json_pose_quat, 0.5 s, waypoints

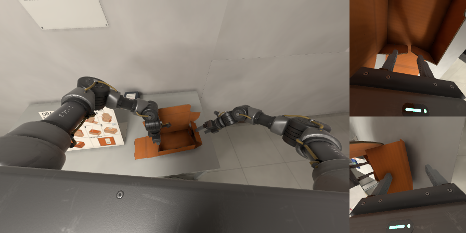R 498 -158 889, -3 62 -79, 22 -76 -61, 90. L 420 138 886, 1 0 -100, -97 -25 -1, 52. Base. Head 4 56. Camera 119 3 1615, 56 4 -83, 7 -100 0
{"right": {"position": [0.498, -0.158, 0.889], "rotation": [0.325, -0.939, -0.109, -0.022], "gripper": 0.090}, "left": {"position": [0.420, 0.138, 0.886], "rotation": [0.003, -0.790, 0.613, -0.005], "gripper": 0.052}, "base": [0.000, 0.000, 0.000], "head": [0.070, 0.979]}

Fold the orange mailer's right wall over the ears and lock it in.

{"right": {"position": [0.481, -0.093, 0.885], "rotation": [0.386, -0.917, -0.101, -0.014], "gripper": 0.070}, "left": {"position": [0.420, 0.141, 0.878], "rotation": [0.001, -0.791, 0.612, 0.000], "gripper": 0.054}, "base": [0.000, 0.000, -0.001], "head": [0.068, 0.978]}
